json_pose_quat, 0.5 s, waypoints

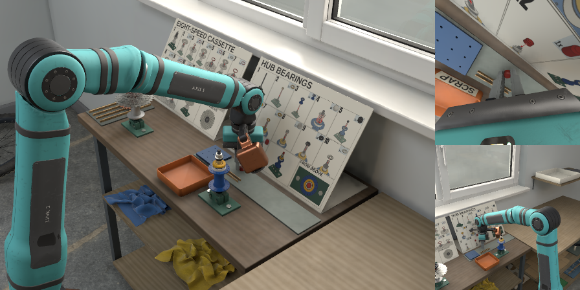R 696 38 26, 0 0 -100, 80 -60 0, 14. Camera -57 -912 873, 48 69 -54, 82 -58 0
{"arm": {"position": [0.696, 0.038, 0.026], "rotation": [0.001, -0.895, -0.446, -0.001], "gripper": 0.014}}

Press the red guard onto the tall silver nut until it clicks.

{"arm": {"position": [0.650, 0.008, 0.126], "rotation": [0.000, -0.895, -0.446, -0.002], "gripper": 0.000}}
